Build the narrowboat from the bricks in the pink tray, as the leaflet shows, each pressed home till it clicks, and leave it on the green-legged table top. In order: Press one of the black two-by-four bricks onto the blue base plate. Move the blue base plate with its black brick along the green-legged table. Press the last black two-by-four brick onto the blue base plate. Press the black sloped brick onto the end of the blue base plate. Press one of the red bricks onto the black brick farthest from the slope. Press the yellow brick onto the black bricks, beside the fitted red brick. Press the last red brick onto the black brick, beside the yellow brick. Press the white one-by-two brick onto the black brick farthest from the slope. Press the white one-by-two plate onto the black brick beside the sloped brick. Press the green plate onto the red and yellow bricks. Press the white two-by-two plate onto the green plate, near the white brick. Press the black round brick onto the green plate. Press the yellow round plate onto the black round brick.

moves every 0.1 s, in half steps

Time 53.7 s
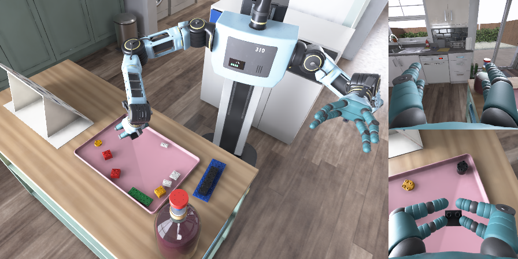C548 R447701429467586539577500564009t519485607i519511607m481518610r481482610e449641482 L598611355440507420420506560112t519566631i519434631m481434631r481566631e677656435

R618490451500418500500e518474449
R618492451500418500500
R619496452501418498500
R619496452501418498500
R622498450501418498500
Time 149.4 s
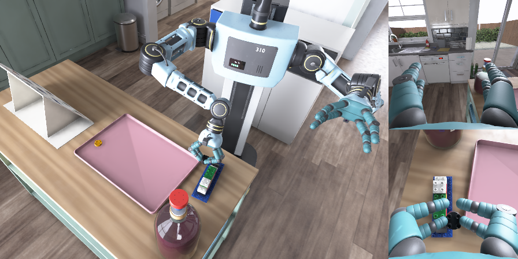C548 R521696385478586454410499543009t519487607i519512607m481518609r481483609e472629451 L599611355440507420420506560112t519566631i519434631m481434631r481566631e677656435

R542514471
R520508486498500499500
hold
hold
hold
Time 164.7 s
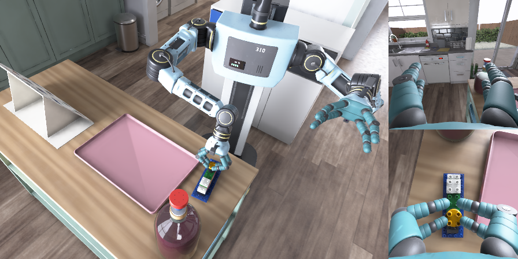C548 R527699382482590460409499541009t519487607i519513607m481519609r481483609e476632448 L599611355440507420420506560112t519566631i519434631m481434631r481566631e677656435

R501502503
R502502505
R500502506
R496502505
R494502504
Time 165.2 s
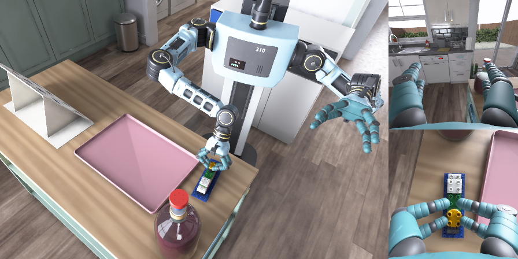C548 R527699382482590460409500541009t519487607i519513607m481519609r481483609e476632448 L599611355440507420420506560112t519566631i519434631m481434631r481566631e677656435

R495508502
R497512501
R498518499
R499520502
hold
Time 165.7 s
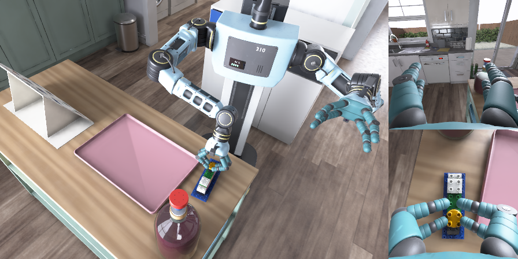C548 R527700382482590460409500541009t519487607i519513607m481519608r481483608e477633448 L599611355440507420420506560112t519566631i519434631m481434631r481566631e677656435

Rr500505498
R497506501
R497498501
hold
hold
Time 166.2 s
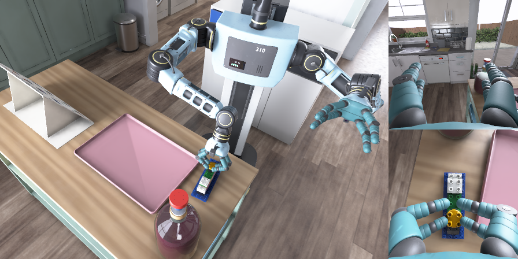C548 R527700382482590460409500541009t519487607i519513607m481519608r481483608e477633448 L599611355440507420420506560112t519566631i519434631m481434631r481566631e677656435

hold
R499498504
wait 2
R499498502t500499501i500501501m500495498r500504498
R499496502t500495501i500505501m500499499r500500499
R499494502t500490502i500510502m500504500r500495500
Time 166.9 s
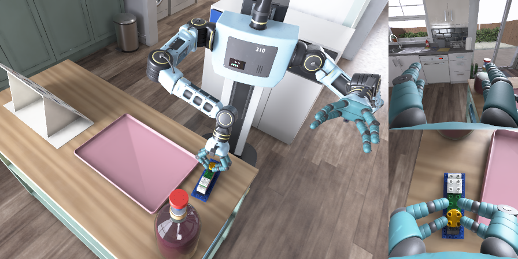C548 R527700382482590460409500541014t519485608i519515607m481519609r481483609e477633448 L598611355440507420420506560112t519566631i519434631m481434631r481566631e677656435

R499492502t500490501i500510502m500505500r500493500
R499488502m500505500
R499482502i500504501m500503500
R499470502
R499458504t500496502i500504502m500504502r500496502
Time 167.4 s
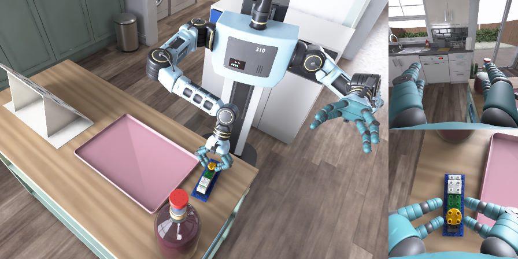C548 R527697382482590460409500541031t519476609i519524609m481524609r481476609e476632448 L598611355440507420420506560112t519566631i519434631m481434631r481566631e677656435

R499444504t500485514i500517516m500517516r500484516
R499432504t500484520i500515519m500515519r500486519
R502420507t500488515m500511515r500489515
R503414514t500493508i500508508m500508508r500492508
R509414527503500499500
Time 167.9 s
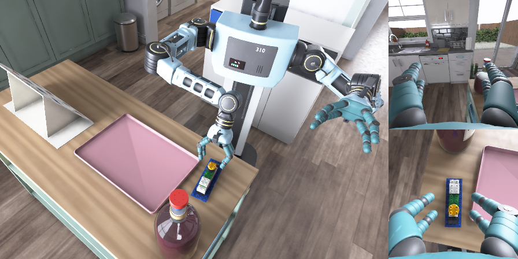C548 R527682383482590460409500541066t519458629i519541628m481541628r481460628e475625449 L598611355440507420420506560112t519566631i519434631m481434631r481566631e677656435

R515418540
R522426552505500498500
R526438565505500498500
R530452575508500496500
R533462580508500496500
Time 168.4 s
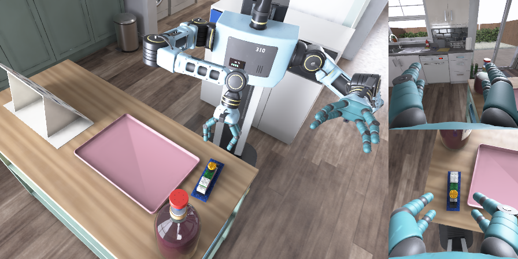C548 R532669394484591462409500540069t519457629i519543629m481543629r481457629e474619450 L598611355440507420420506560112t519566631i519434631m481434631r481566631e677656435

R532476577
R528486570507500498500
R519494547
hold
R502498511
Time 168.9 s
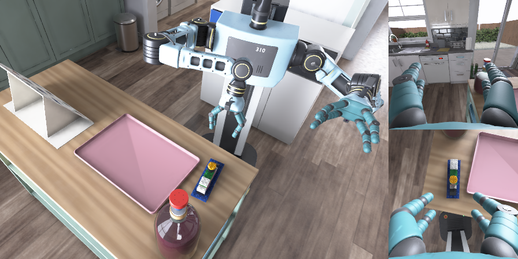C548 R537666404484593465408500540069t519457629i519543629m481543629r481457629e474617450 L599611355440507420420506560112t519566631i519434631m481434631r481566631e677656435

hold
hold
hold
R499500502
hold
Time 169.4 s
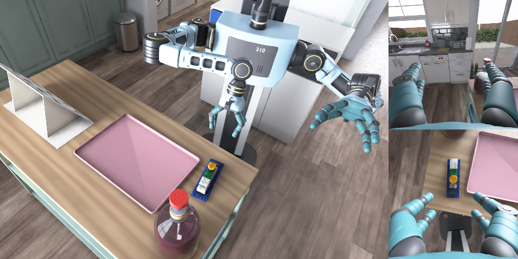C548 R537666405484593466409500540069t519457629i519543629m481543629r481457629e474617450 L598611355440507420420506560112t519566631i519434631m481434631r481566631e677656435

hold
hold
hold
hold
hold
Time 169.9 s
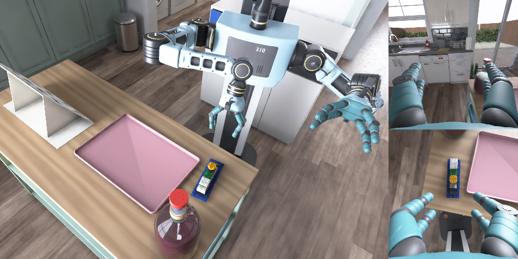C548 R537666405484593466409500540069t519457629i519543629m481543629r481457629e474617450 L598611355440507420420506560112t519566631i519434631m481434631r481566631e677656435

done
